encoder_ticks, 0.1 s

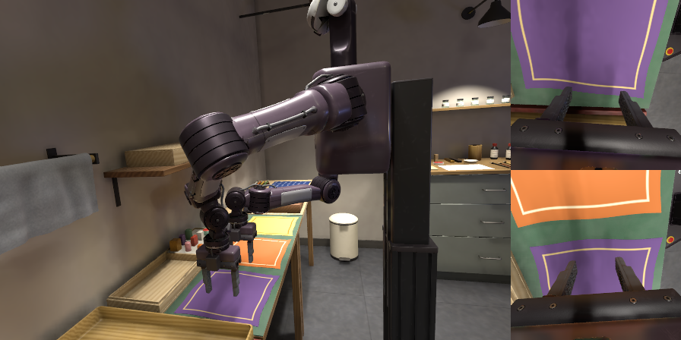R joints 7 -2 -44 91 29 -98 -72, 401 18 65, 0 0 -100, -100 4 0, 57. L joints 75 50 -108 106 -63 -17 51, 391 216 74, -1 0 -100, -100 4 1, 70. Torso joints 803. Base. Camera 80 884 519, 27 -95 -17, -96 -26 -7
2132,2031,1544,3083,2377,930,1225,57,2902,2618,814,3251,1326,1855,2627,70,803,0,0,2048

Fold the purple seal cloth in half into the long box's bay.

2113,2017,1563,3042,2367,982,1216,57,2864,2578,808,3164,1375,1857,2578,58,803,0,0,2048
